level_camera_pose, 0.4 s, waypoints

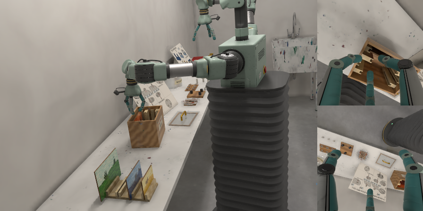R 281 298 2058, 0 100 0, -47 0 -88, 142, tips 0 -82 147, 71 41 147, -71 41 147. L -208 566 1548, -8 100 0, -76 -5 65, 45, tips 0 30 146, 26 -15 146, -27 -15 146. Base. Camera 786, -4 34 94, 99 13 0
R570575764500600500453500412142t500500500i500500500m500500500 L448642637492600500424495565045t500500500i500500500m500500500 B500500500

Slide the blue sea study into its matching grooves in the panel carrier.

L449642608498600499400498503045i499500500
